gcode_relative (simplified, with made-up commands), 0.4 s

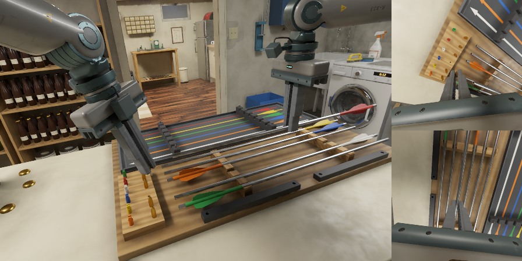R 517 -350 129, 0 0 -100, 98 -21 0, 8. L 596 19 120, -9 -26 -96, 46 -87 20, 7. Base. Camera 202 128 373, 78 -47 -42, -54 -84 -7

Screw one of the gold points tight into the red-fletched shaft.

T1 G91 G1 X-6.0 Y-19.6 Z59.1 A0.0 B0.0 C0.0 S0.0
T2 G91 G1 X-3.6 Y-8.3 Z37.2 A-2.1 B26.3 C38.4 S0.0
